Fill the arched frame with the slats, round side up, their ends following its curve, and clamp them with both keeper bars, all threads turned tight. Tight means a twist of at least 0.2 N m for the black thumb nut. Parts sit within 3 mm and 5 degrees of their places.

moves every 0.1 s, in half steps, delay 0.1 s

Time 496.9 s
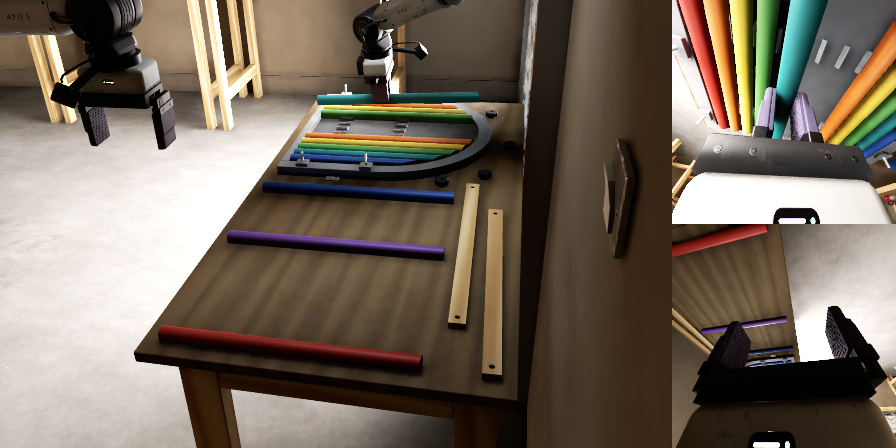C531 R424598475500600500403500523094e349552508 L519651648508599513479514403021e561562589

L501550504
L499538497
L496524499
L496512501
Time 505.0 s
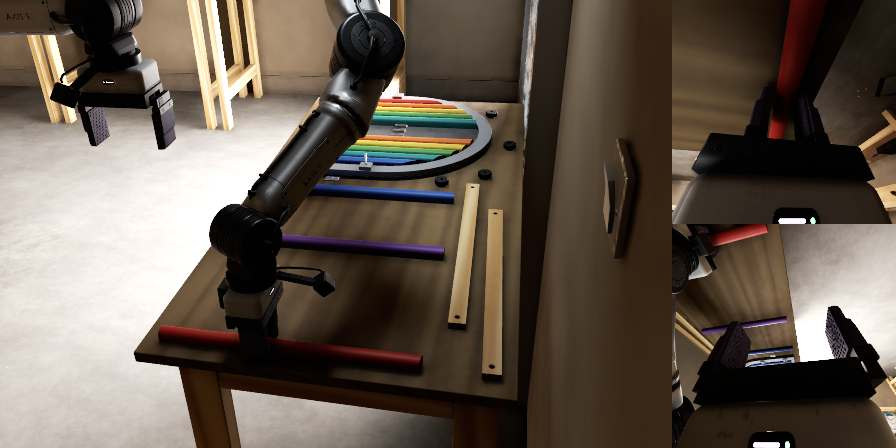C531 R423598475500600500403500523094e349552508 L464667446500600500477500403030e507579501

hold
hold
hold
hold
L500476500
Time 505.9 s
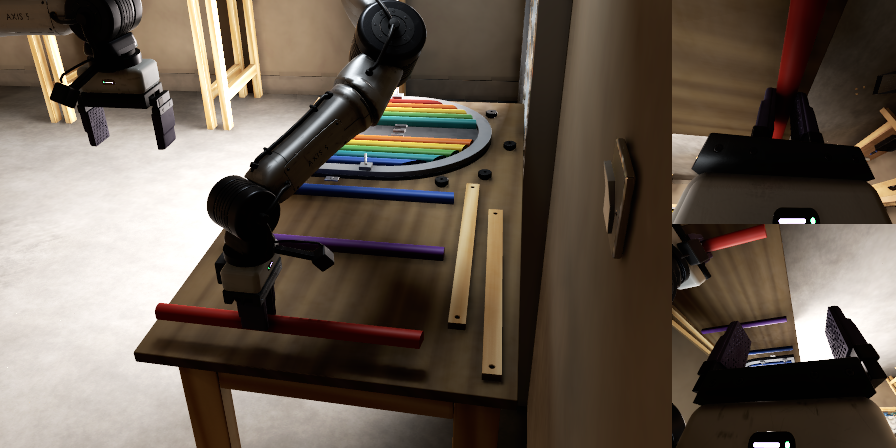C531 R423598475500600500403500523094e349552508 L465655447500600500477500403021e515576501

L525476592498500499500
L530496608498500499500
L530500608
L531500606498500499500
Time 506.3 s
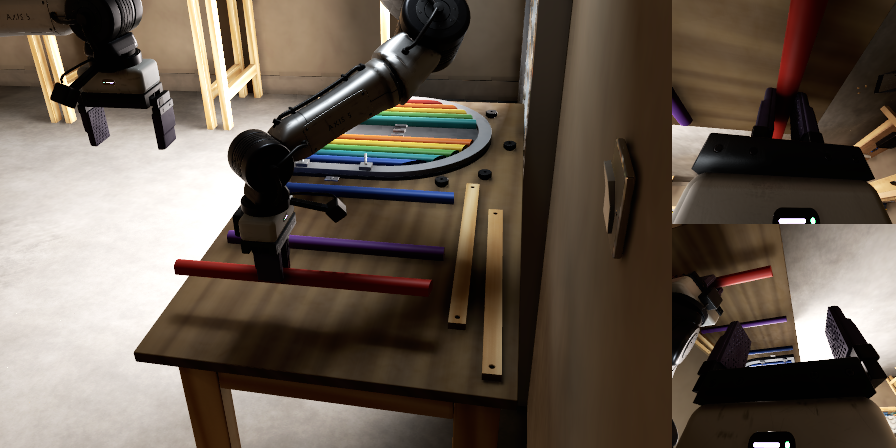C531 R423598476500600500403500523094e349552508 L470649467500600498477498403021e532573508

L530500608
L530500608498500499500
L529500606
L529500606497500501500
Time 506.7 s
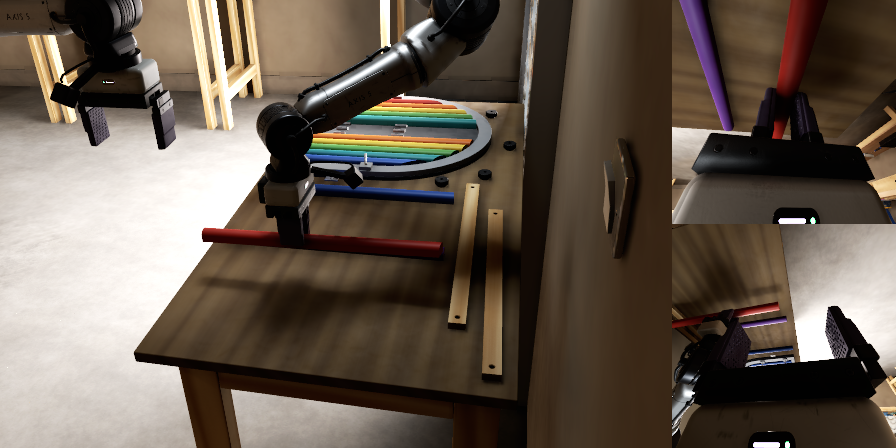C531 R423598475500600500403500523094e349552508 L477649491501600496477496403021e545571520

L531498606
L531498606498500499500
L529500606
L529500606498500499500
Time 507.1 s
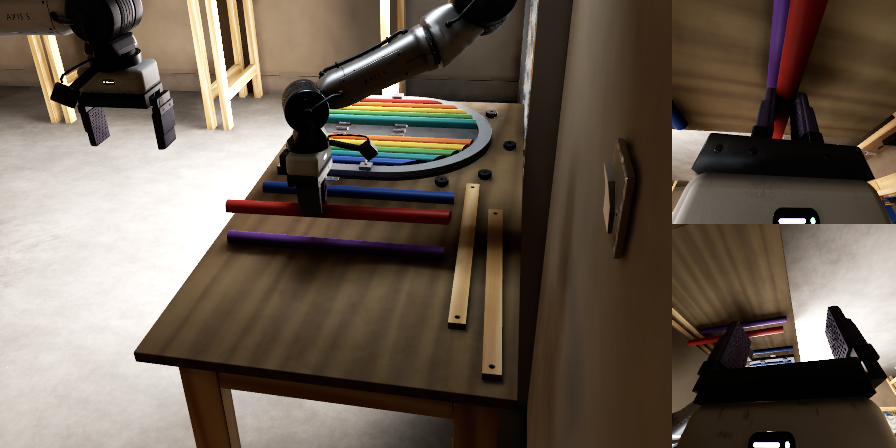C531 R424598475500600500403500523094e349552508 L483648514501600494477494403021e554567531

L529498606
L531498606498500499500
L529498606496500499500
L529498606
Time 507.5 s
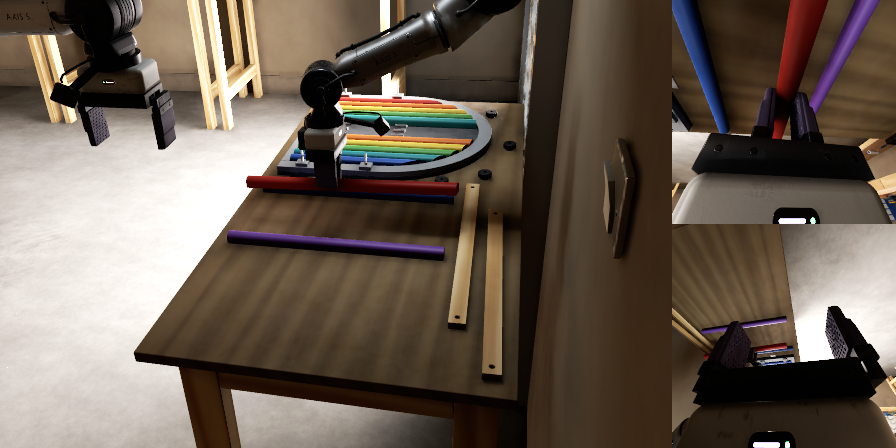C531 R423598475500600500403500523094e349552508 L490648538501600492477492403021e561564542

L531500606498500499500e519486540
L531500606498500499500
L529498606498500499500
L529498606498500499500
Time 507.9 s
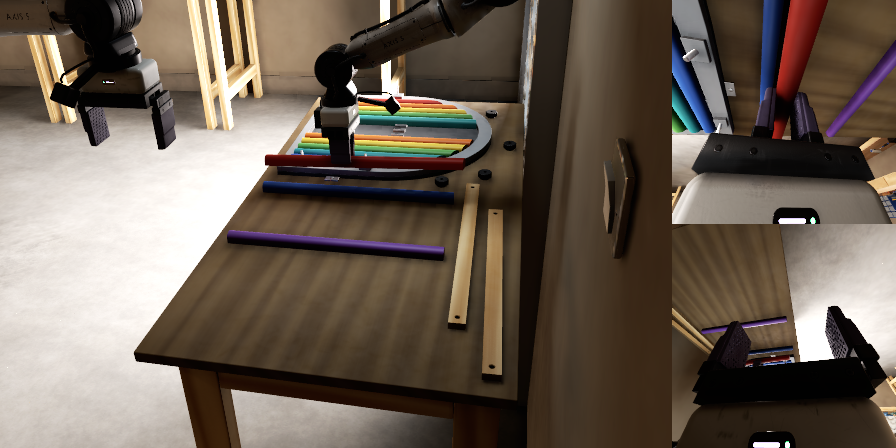C531 R423598475500600500403500523094e349552508 L496648561501600490477491403021e565561551

L531498606
L531498606498500499500
L529498606496500499500
L529500606
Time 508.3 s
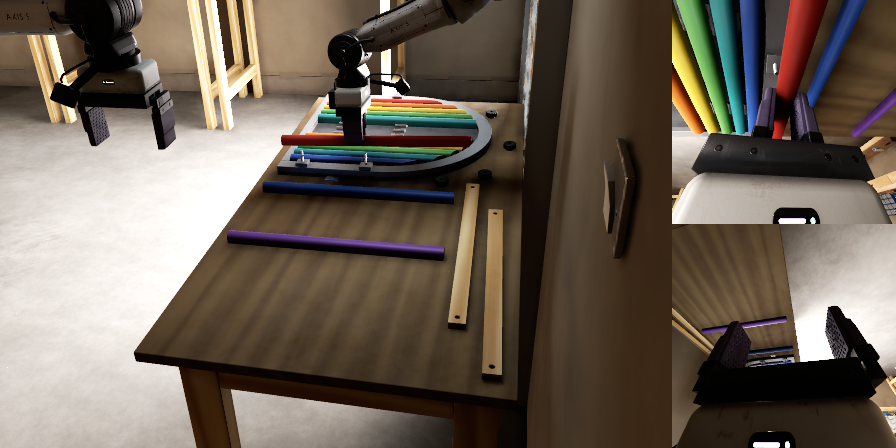C531 R423598475500600500403500523094e349552508 L502647585501599488477489403021e567560562

L531498606498500499500e498502546
L531498606e494504546
L529498606498500499500e492504550
L528500603498500499500e489504553
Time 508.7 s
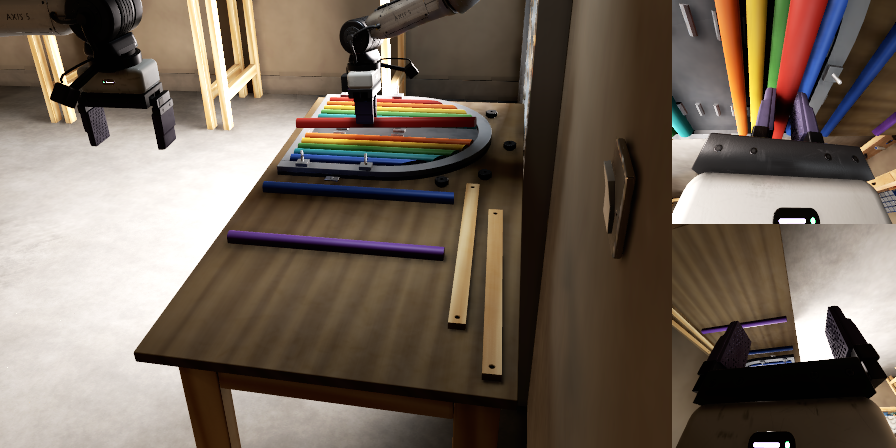C531 R423598475500600500403500523094e349552508 L509647608501599486477487404021e566560573

L527504595496500499500e486508550
L521522574498500499500
L514542549
L507552523
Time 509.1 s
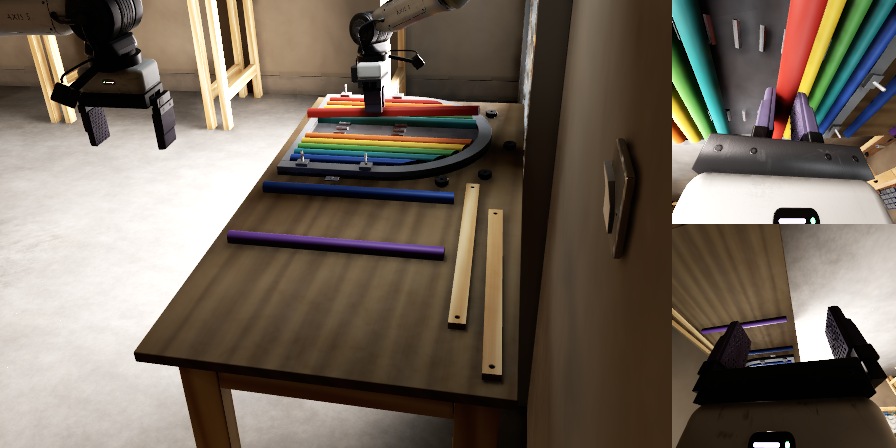C531 R423598475500600500403500523094e349552508 L514651627501599484477485404021e563562584

L502554507
L500542500
L498524499
L496510499
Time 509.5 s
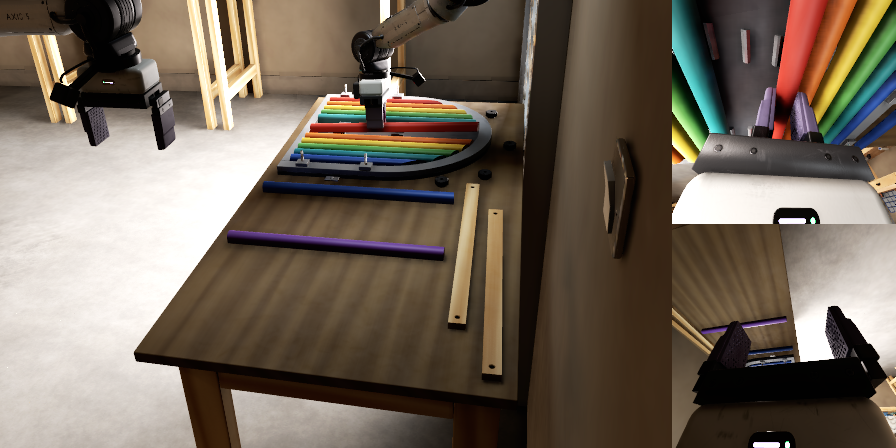C531 R423598475500600500403500523094e349552508 L514661629501599485477485404021e559567587

L492506499
L491504501
L493504502499500502500
L497504501501500504500
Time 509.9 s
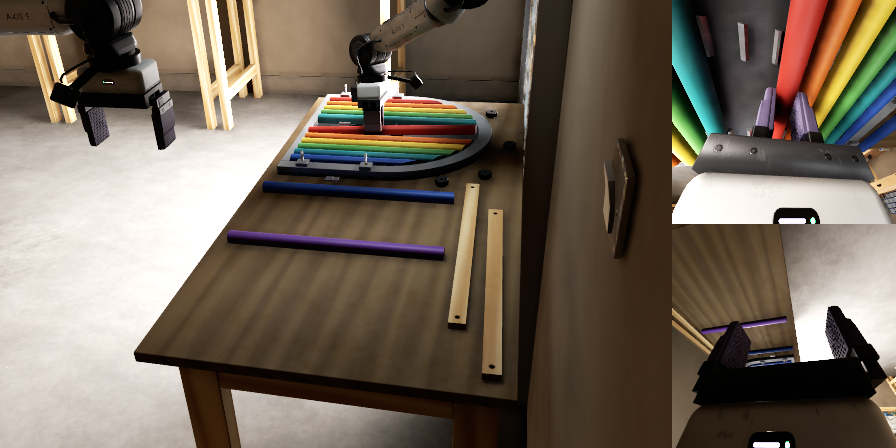C531 R423598475500600500403500523094e349552508 L513662629502599485477485404021e557568588

L497506501503500505500
L497508501503500505500
L497508501501500504510
L497504501499500502503
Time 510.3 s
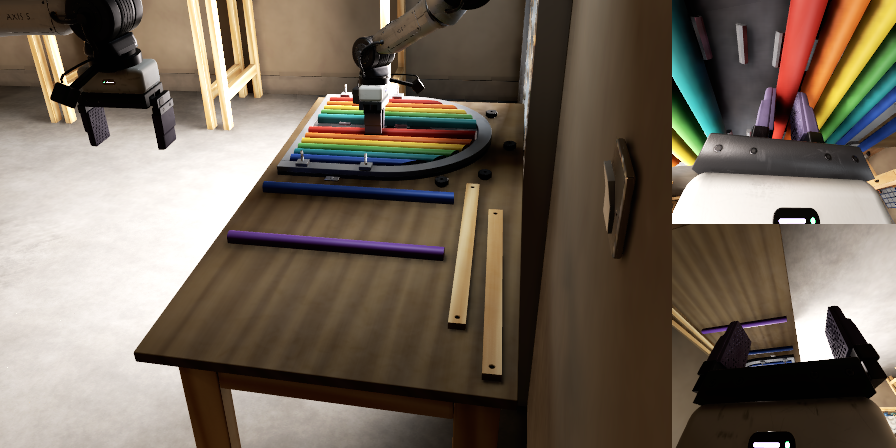C531 R424598475500600500403500523094e349552508 L513664629498599485478485404021e557569587

hold
L499500502
hold
L500500500500500500500
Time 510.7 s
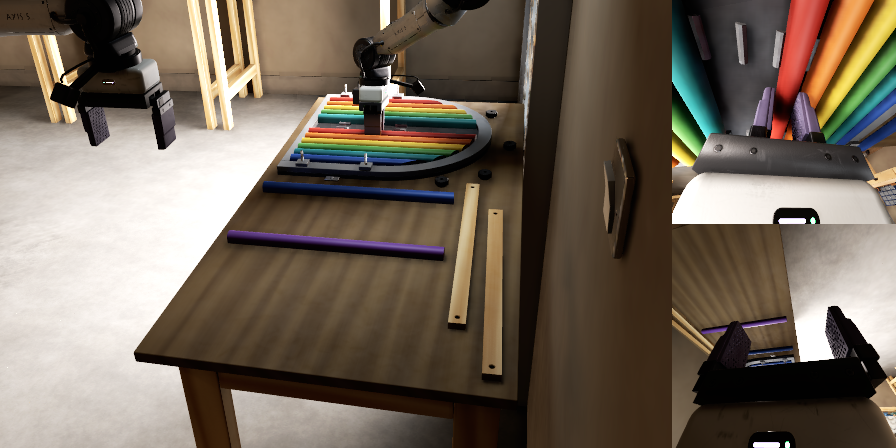C531 R423598475500600500403500523094e349552508 L513664629497599485478485404024e557569587

hold
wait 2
L501480503
L500458500500500500506
L495440484
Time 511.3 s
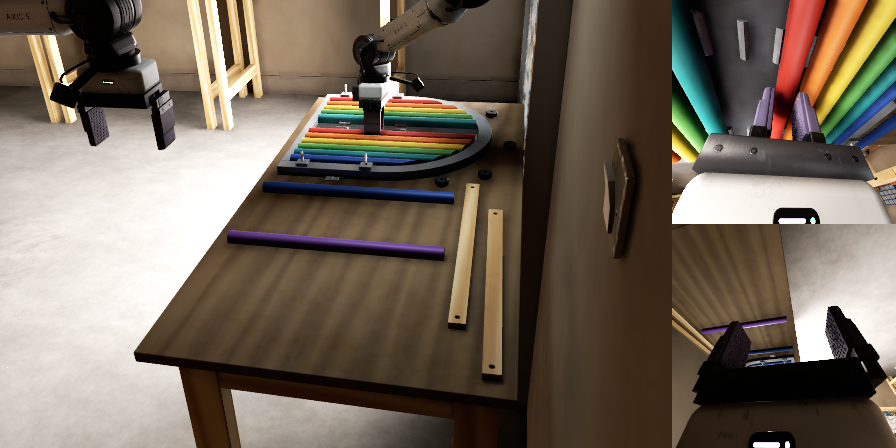C531 R423598475500600500403500523094e349552508 L512661629497599485478485404024e558568587

L485436462502500501500
L473458435504500499500e523484455
L463484411507500498500e513498447
L458496401507500498500e506502447
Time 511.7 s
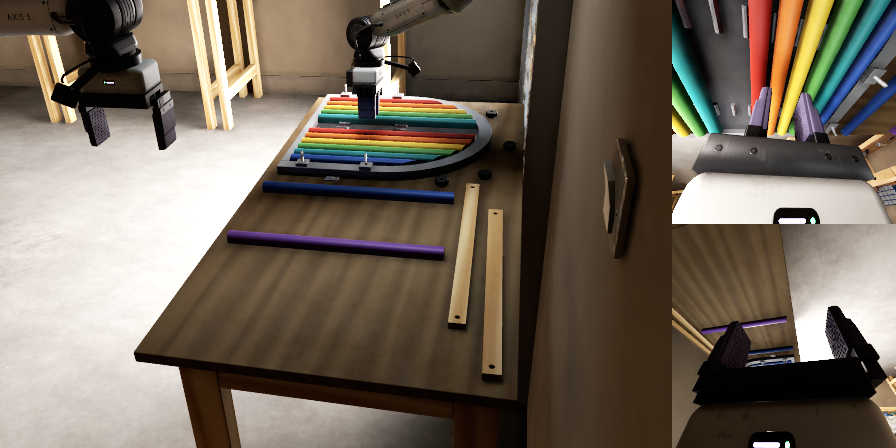C531 R424598476500600500403500523094e349552508 L508650619497599488478488403030e563562581

L460498403506500500500e501504450
L461500404506500500500
L458500403505500497500
L458498403505500497500
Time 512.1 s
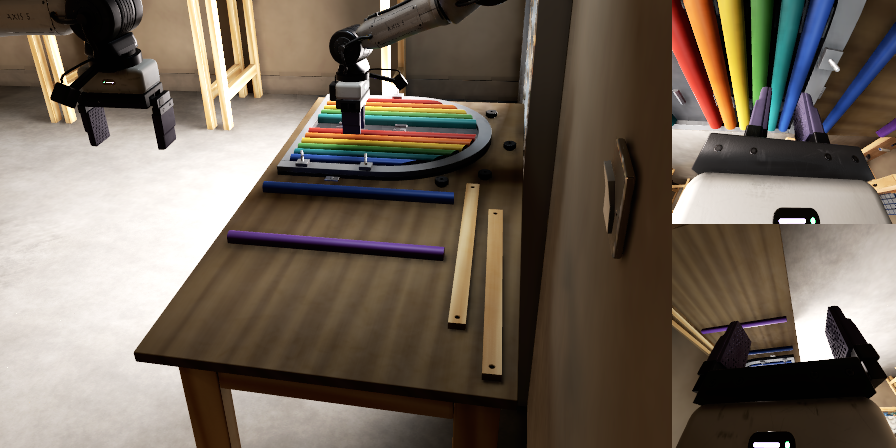C531 R423598475500600500403500523094e349552508 L500650597498600493478493403030e564563570

L460498403506500500500
L463498404506500500500
L463498411507500498500
L468500429
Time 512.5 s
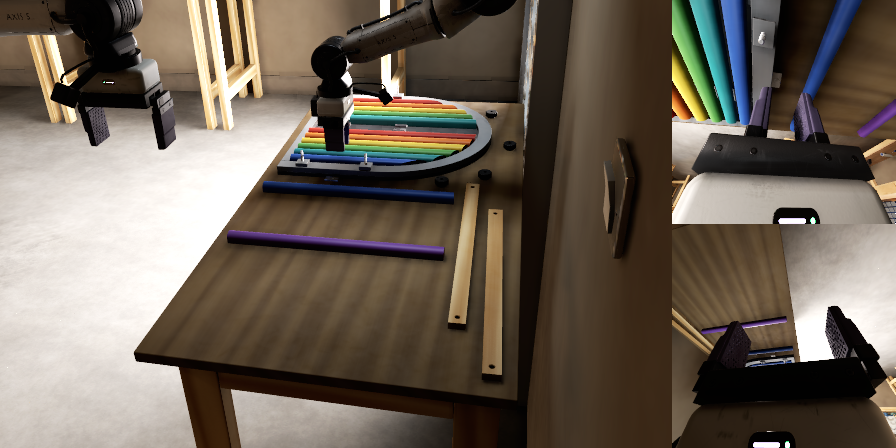C531 R424598475500600500403500523094e349552508 L491649576499600498478498403030e563566560

L478500449503500499500
L490500474
hold
hold
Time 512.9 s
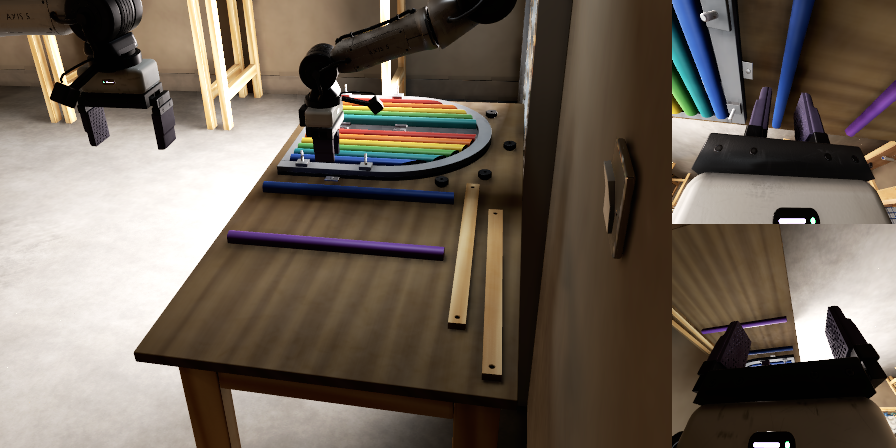C531 R423598475500600500403500523094e349552508 L487649566500600500477500403030e560568554

hold
L510516495
L518534491
L520546490e497502489
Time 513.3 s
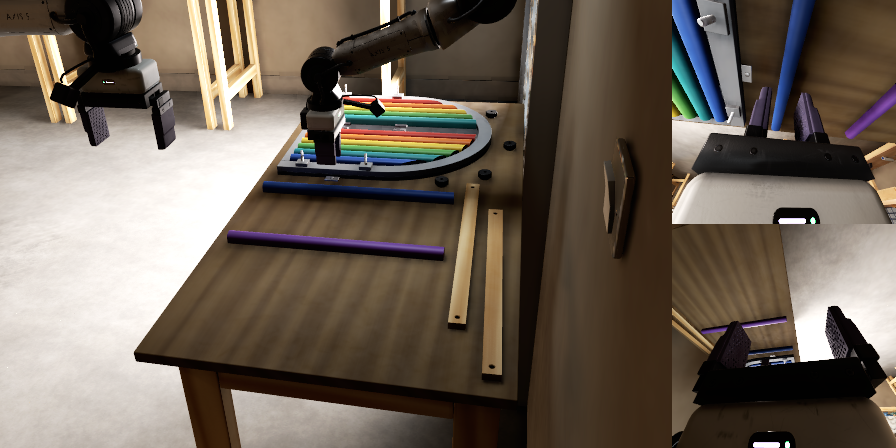C531 R423598475500600500403500523094e349552508 L489652566500600500477500403030e560568554

L516550490
L511548493
L505542497
L503532499
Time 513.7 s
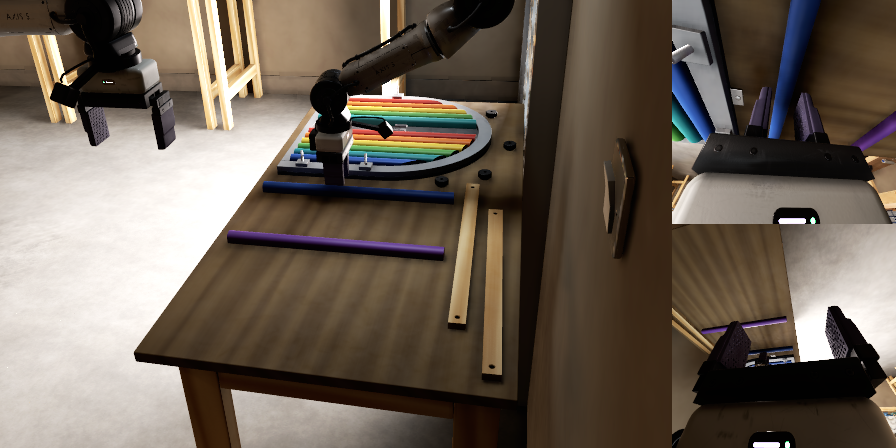C531 R423598475500600500403500523094e349552508 L492662564500600500478500403030e559570553

L501520498
L500512500
L500506500
hold
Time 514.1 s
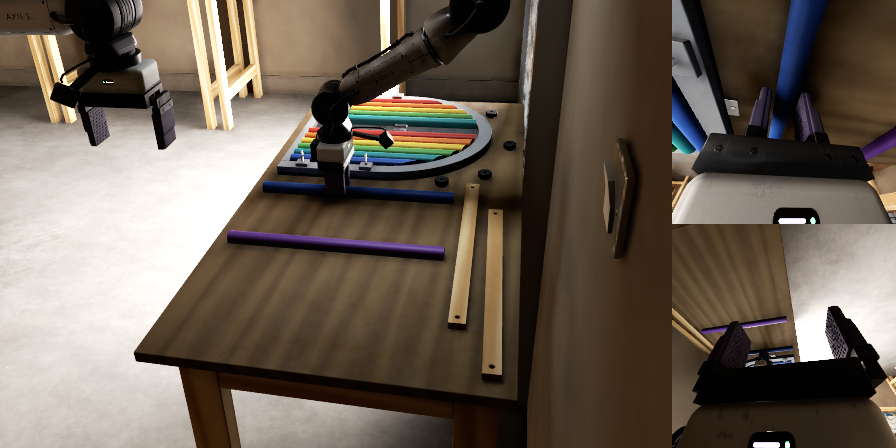C531 R423598475500600500403500523094e349552508 L492667564500600500477500403030e557572553

L500500500
L500500500500500500470
hold
hold
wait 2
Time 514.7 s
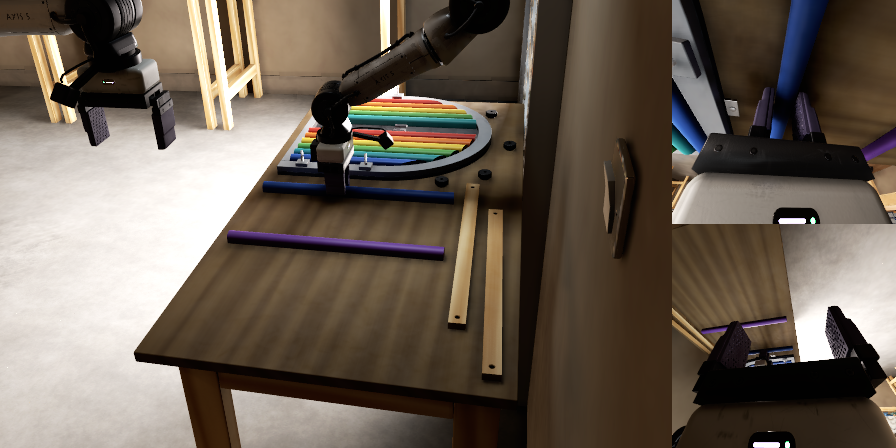C531 R423598475500600500403500523094e349552508 L492667564500600500477500403021e557573553

hold
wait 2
L500480500
L499458502
L503434505
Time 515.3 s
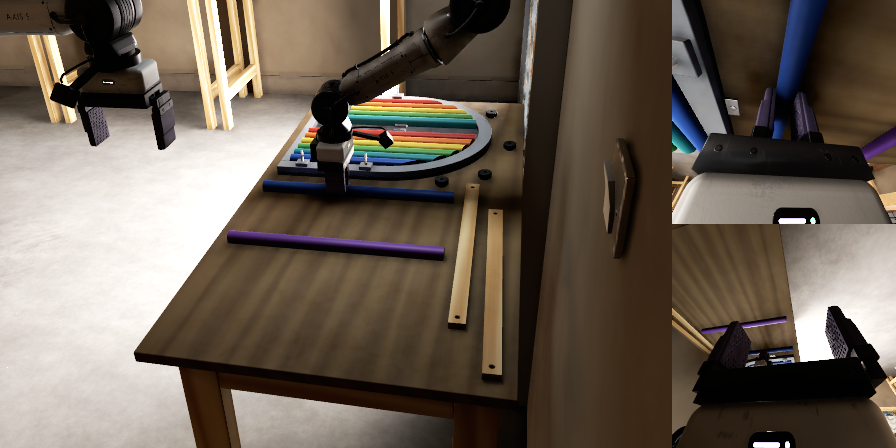C531 R423598475500600500403500523094e349552508 L492665564500600500477500403021e558572553

L505420516
L516438547503500499500
L527466580505500497500
L532486596505500497500
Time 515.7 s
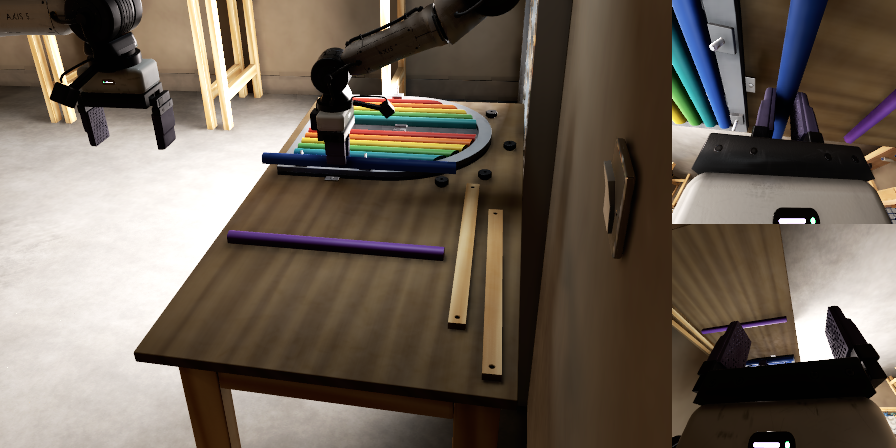C531 R424598475500600500403500523094e349552508 L493651569501600501477501403021e563565554

L532494598505500497500
L532496596505500497500
L532496596505500497500
L534496599506500495500e502498534
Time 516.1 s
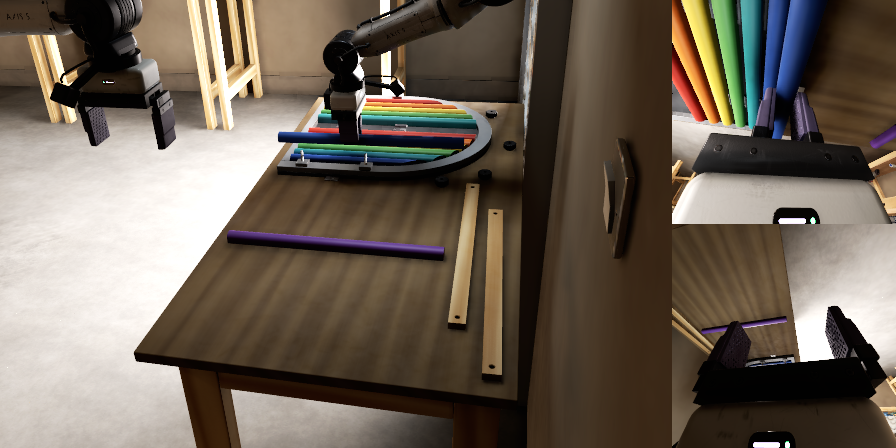C531 R423598475500600500403500523094e349552508 L500649590502600504478505403021e565562563

L534496599506500495500e500500534
L532496596505500497500
L532496596505500497500
L532496596506500495500
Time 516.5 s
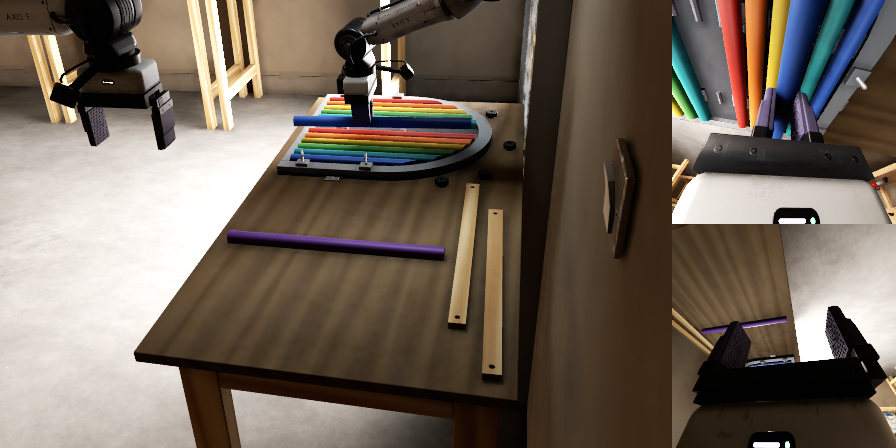C531 R423598475500600500403500523094e349552508 L507648612505600508478509403021e566561571

L532496596506500495500
L532500592505500497500
L530506585505500497500
L522524562
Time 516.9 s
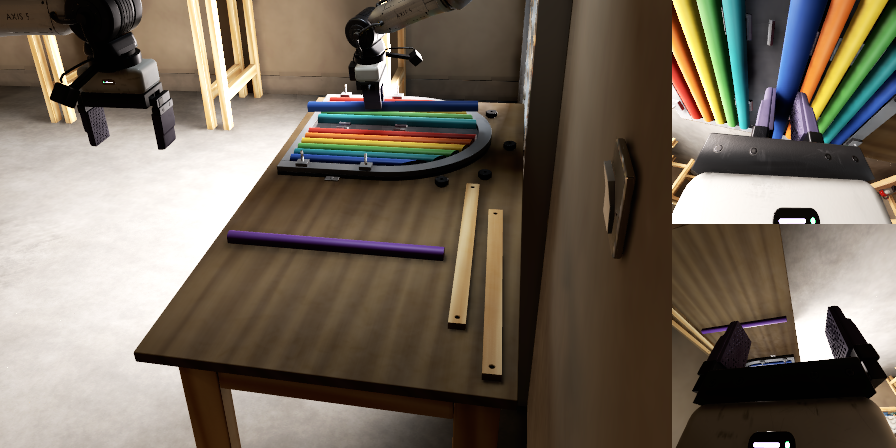C531 R423598475500600500403500523094e349552508 L514648633507599512478513403021e564561581

L513542538503500499500e479526519
L504552514
L501550503
L500536500
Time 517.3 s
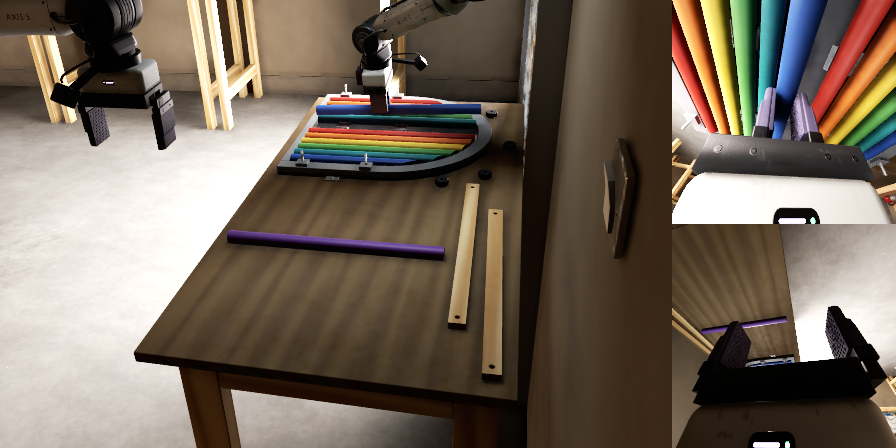C531 R423598475500600500403500523094e349552508 L517656642508599513478515404021e560566586

L498522499
L494512500
L491506501
L493504502
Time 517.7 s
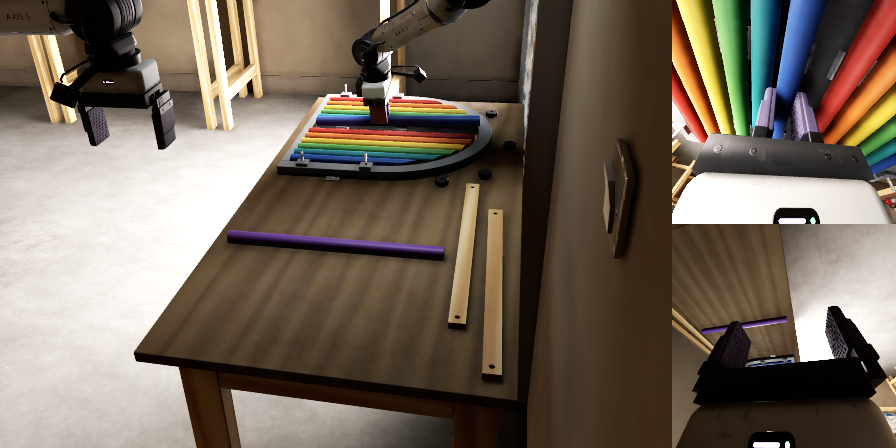C531 R423598475500600500403500523094e349552508 L517662642508599514478515404021e558568587

L496504501
L497504501501500504500
L497506501
L497508501503500505500
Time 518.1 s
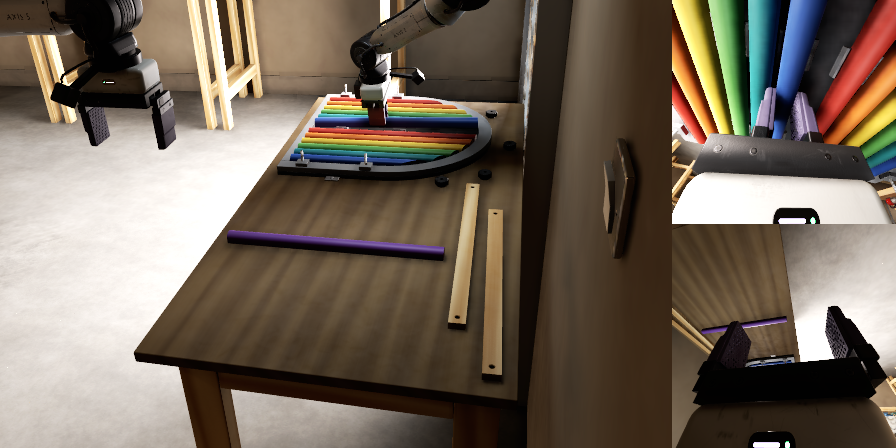C531 R424598475500600500403500523094e349552508 L516663643507599514478515404021e557569587

L498508499502500507510
L498504499501500504503
hold
hold
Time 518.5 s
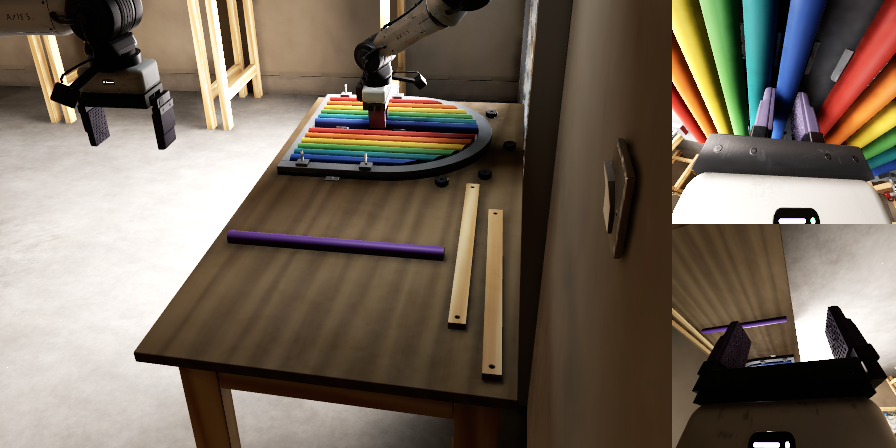C531 R423598475500600500403500523094e349552508 L516664643503599515478515404027e557569586

hold
hold
hold
hold
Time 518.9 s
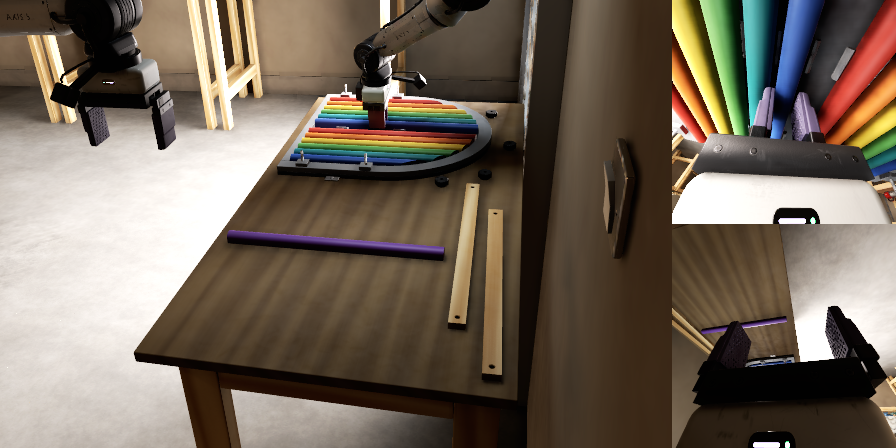C531 R423598475500600500403500523094e349552508 L516664643503599515478515404024e557569586

hold
L501480498
L498456493500500500506
L497440478
L489438457498500499500
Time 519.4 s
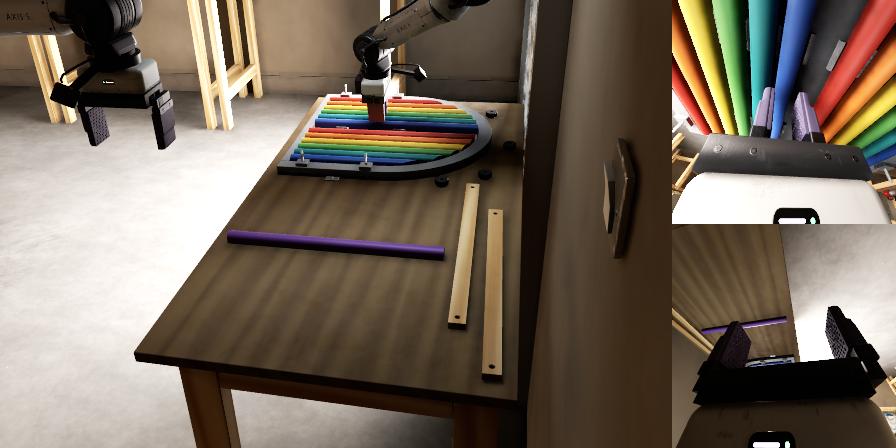C531 R423598475500600500403500523094e349552508 L515658641503599515477515404024e559567585

L479458426496500501500
L474484404496500501500e515492446
L473500393496500501500
L471502392496500501500
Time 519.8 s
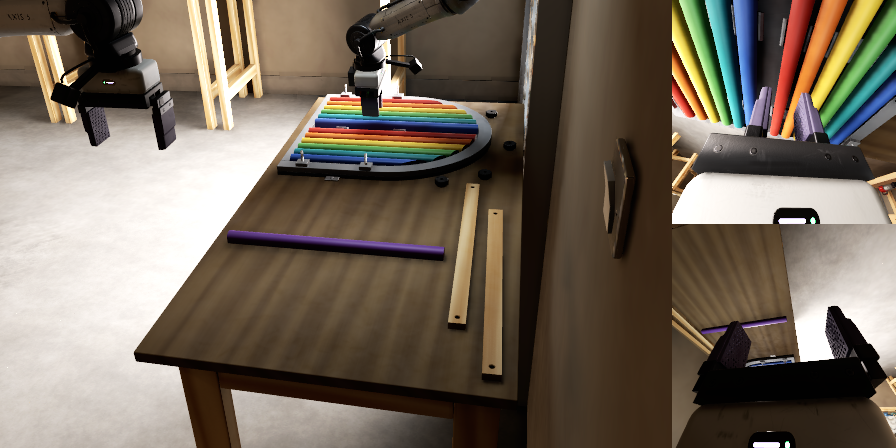C531 R423598475500600500403500523094e349552508 L511650624503599513477513403030e565562577

L472500397497500501500
L471500394496500501500
L471500394496500501500
L473500395496500501500
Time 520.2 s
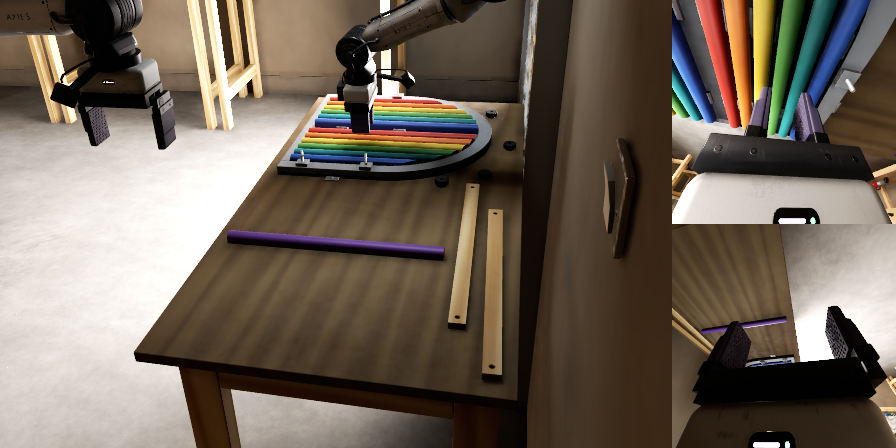C531 R423598475500600500403500523094e349552508 L505650601503599510477510403030e566561566

L473500395
L473498395497500501500e495500450
L473498395495502503500e492502451
L472500397e491504455
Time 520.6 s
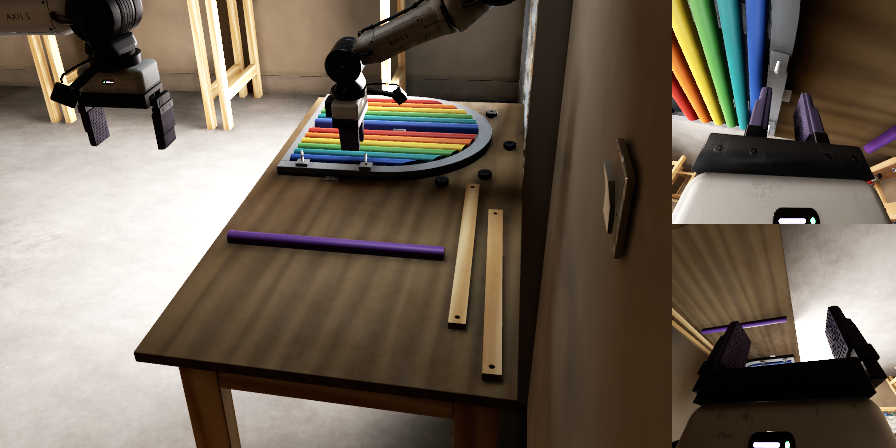C531 R423598475500600500403500523094e349552508 L499650578502600508477508403030e566561556

L472500397496500501500
L471500394
L472500397496500501500
L472500397
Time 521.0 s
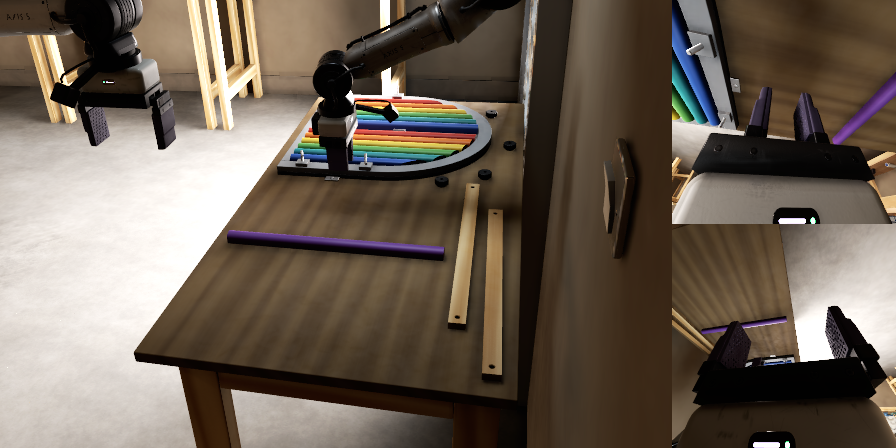C531 R423598475500600500403500523094e349552508 L493650554501600505477505403030e563562547

L472498397496500501500
L473498395
L472500397497500501500
L473500401496500501500
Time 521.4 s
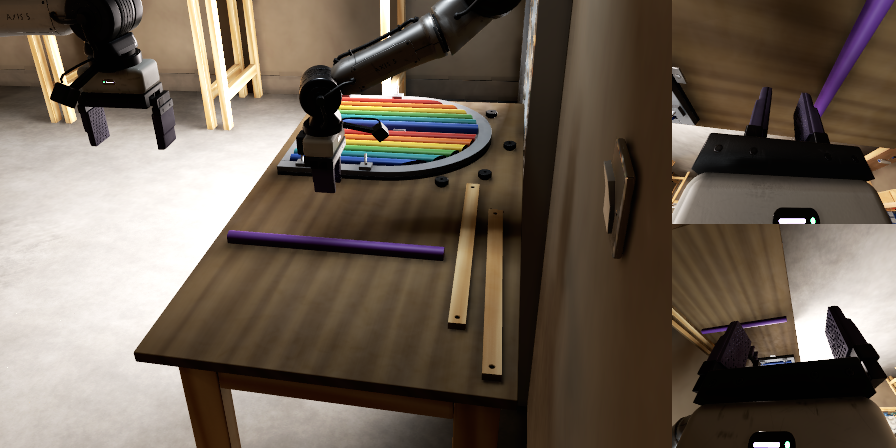C531 R423598475500600500403500523094e349552508 L488649531501600502477502403030e560564538

L479498422496500501500
L486498445
L495500471
hold
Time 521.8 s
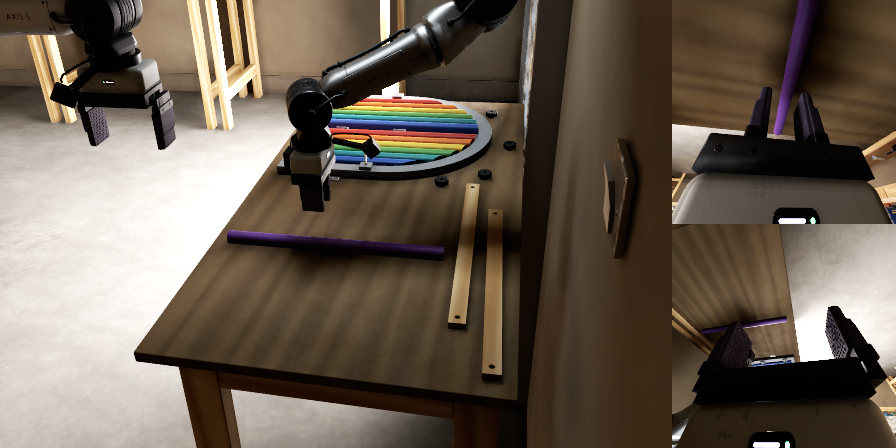C531 R423598475500600500403500523094e349552508 L484649516500600500476500403030e555566531

hold
hold
L516504495
L535510488
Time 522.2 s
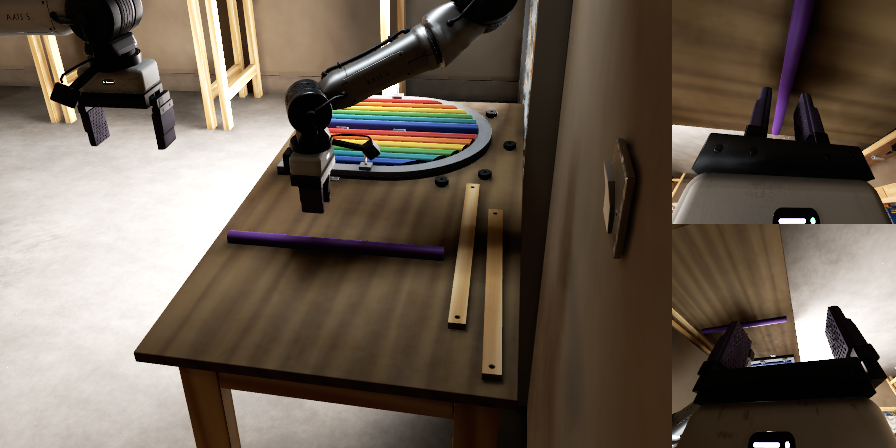C531 R423598475500600500403500523094e349552508 L484649516500600500476500403030e555566531

L544514487
L542518486
L542520488
L542518486
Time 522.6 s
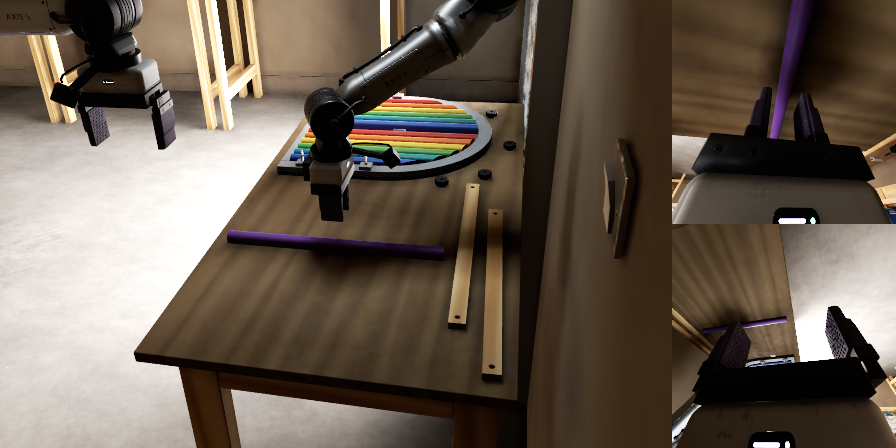C531 R423598475500600500403500523094e349552508 L493653513500600500477500403030e558562532

L542518486
L542518488
L542522488
L540526487
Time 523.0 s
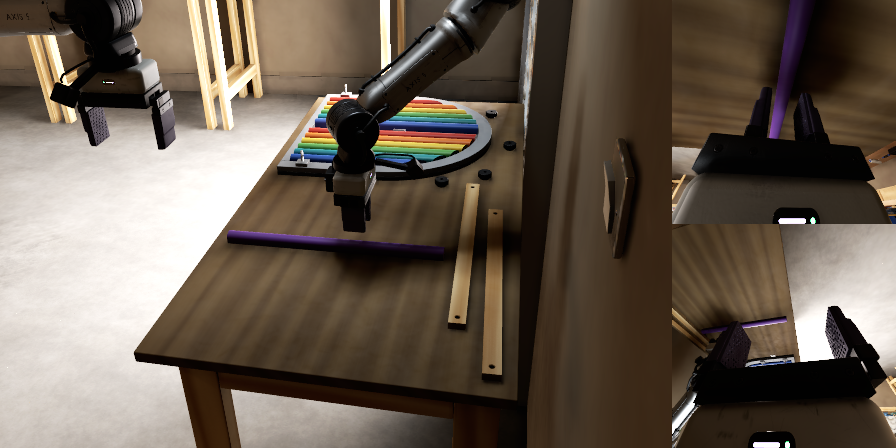C531 R423598475500600500403500523094e349552508 L502657510500600500477500403030e561559532

L528532492
L514536496e489512494
L504532499
L501520498
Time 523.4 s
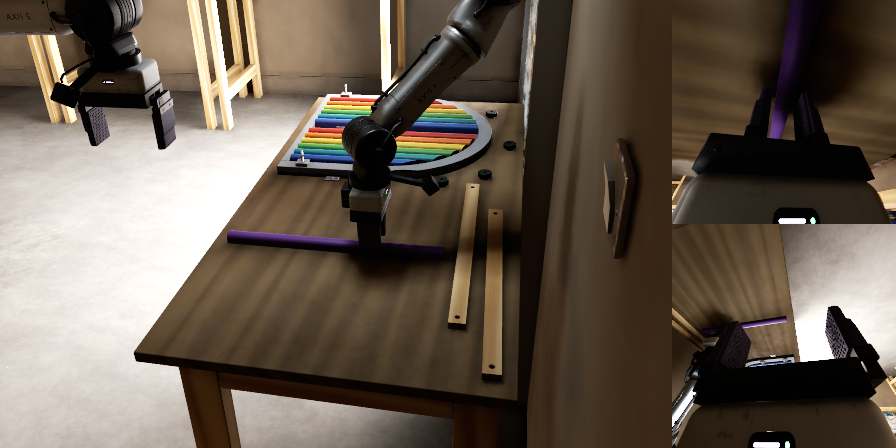C531 R423598475500600500403500523094e349552508 L507664508500600500477500403030e560560532

L500512500
L500506500
hold
hold
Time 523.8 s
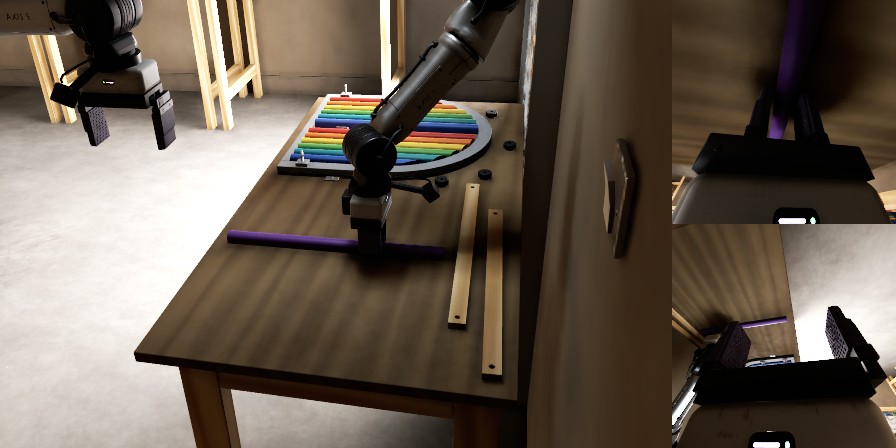C531 R423598475500600500403500523094e349552508 L507667508500600500477500403030e559561532

L500500500500498500470
L500502500
hold
hold
hold
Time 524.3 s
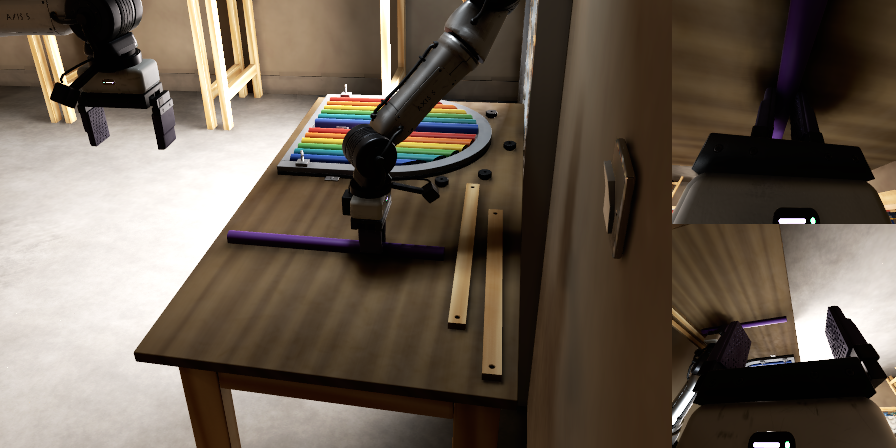C531 R423598475500600500403500523094e349552508 L507667508500600500477500403021e559562532

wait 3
L500478500
L499452502
L505426510
L509416524
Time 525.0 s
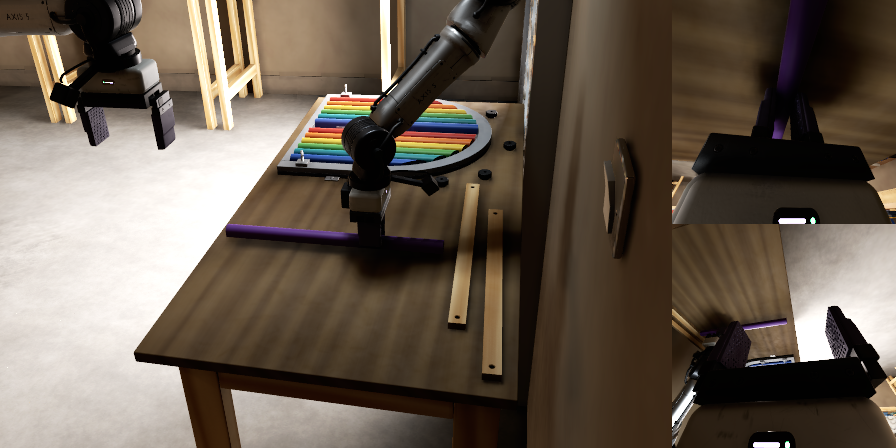C531 R423598475500600500403500523094e349552508 L507662509500600500477500403021e561559532

L518440556
L526472588
L529492606500500500500
L531496606
